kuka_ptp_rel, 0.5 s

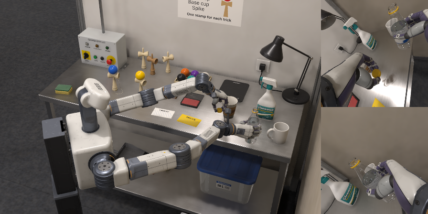R joints 90 -1 -106 38 -158 38 -12, 886 10 137, 76 58 -30, 61 -79 0, 53, tips 15 13 124, 21 81 125, 4 81 126, -13 81 121, -27 76 109. L joints 83 17 -51 58 41 -85 32, 762 168 151, 1 0 -100, -100 -8 -1, 24, tips 15 -27 124, 24 -65 125, 7 -66 125, -10 -43 56, -22 -42 51. Torso joints 638. Base. Camera -39 -1493 1504, 22 78 -59, 96 -28 -2

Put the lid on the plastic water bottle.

R: PTP_REL {A1 2.53, A2 3.29, A3 0.56, A4 18.45, A5 -3.10, A6 11.11, A7 4.52}
R: GRIP(38.5)
L: PTP_REL {A1 7.95, A2 -0.96, A3 0.69, A4 4.06, A5 -5.66, A6 -18.90, A7 17.02}
L: GRIP(8.4)
L: SET_thumb({thumb_x -0.1, thumb_y 1.9, thumb_z 1.0})
